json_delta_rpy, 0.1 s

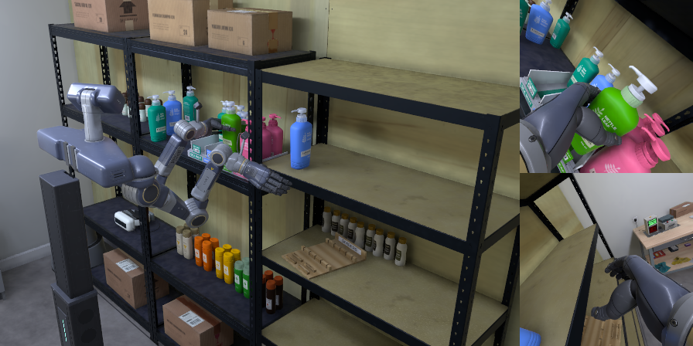R 501 -479 427, 83 -28 -48, -32 -95 0, 77, tips 15 0 124, 21 93 125, 4 92 126, -13 93 122, -27 93 108. L 633 -31 504, 86 -47 -22, -48 -88 0, 81, tips 15 1 125, 20 -96 126, 3 -95 126, -14 -96 122, -28 -96 107. Base. Camera -728 -1701 1139, 63 69 -37, 74 -68 0

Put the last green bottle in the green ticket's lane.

{"left": {"position": {"x": 2.8, "y": 0.5, "z": -8.0}, "grip": 0.69}}
